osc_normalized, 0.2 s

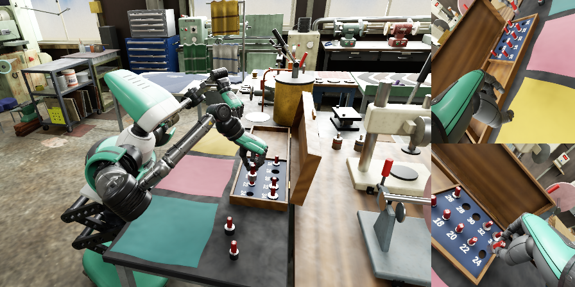R 627 -204 130, 0 0 -100, 99 16 0, 3, tips 15 33 124, 17 57 125, 7 45 63, -11 42 56, -22 42 51. L 514 172 111, -1 -1 -100, -72 70 0, 25, tips 15 -19 125, 15 -75 125, 7 -44 74, -10 -40 66, -21 -39 59. Base. Camera 643 -932 606, -16 87 -47, 99 16 -3

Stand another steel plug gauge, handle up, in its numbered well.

[0.116, 0.203, -0.003, 0.006, -0.008, -0.024, 1.00, 0.000, 0.000, 0.000, 0.000, 0.000, 0.000, 0.000, 0.000, 0.000, 0.000, 0.000, 0.000, 0.000, 0.000, 0.000, 0.000, 0.000, 0.000, 0.000, 0.000, 0.000, 0.48, 0.000, 0.000, 0.000, 0.000, 0.000, 0.000, 0.000, 0.000, 0.000, 0.000, 0.000, 0.000, 0.000, 0.000, 0.000, 0.000, 0.000, 0.000]
